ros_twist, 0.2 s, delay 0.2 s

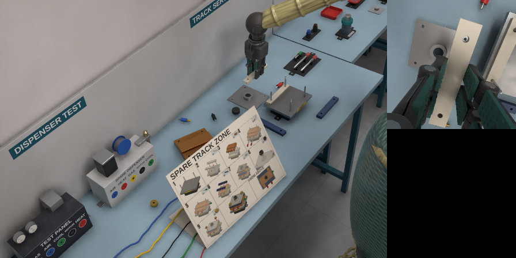R 828 -128 167, 5 1 -100, -98 -18 -5, 23. Base. Camera -333 953 1440, 60 -38 -70, -62 -78 -11

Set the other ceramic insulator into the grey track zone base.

twist: {linear: {x: -0.190, y: -0.117, z: 0.008}, angular: {x: 0.00, y: 0.00, z: 0.00}}
gripper: {position: 0.000}
cmd_vel: {linear: {x: 0.000, y: 0.000}, angular: {z: 0.00}}
